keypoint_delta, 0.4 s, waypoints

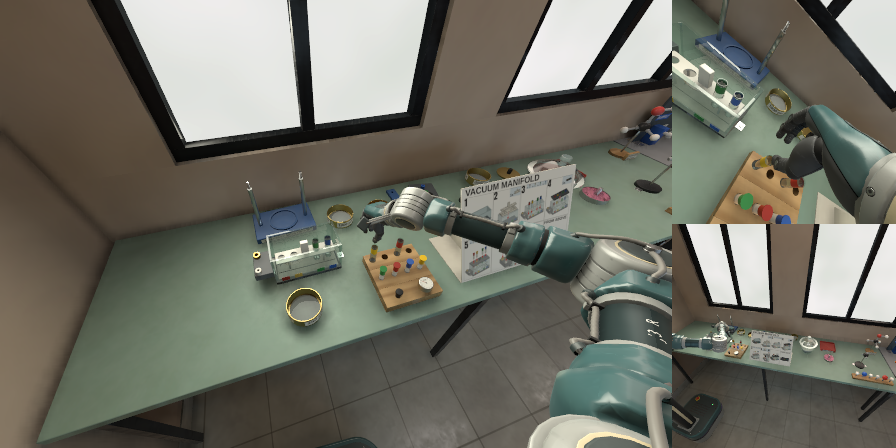R 102 545 485, -1 100 5, -37 -5 93, 27, tips 15 26 124, 24 68 126, 6 68 125, -10 40 66, -22 39 59. Base. Head -12 46. Camera 703, 0 72 69, 100 0 0

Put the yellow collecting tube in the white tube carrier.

R515535505504498483499503492t500500500i500500499r500500499l500500500
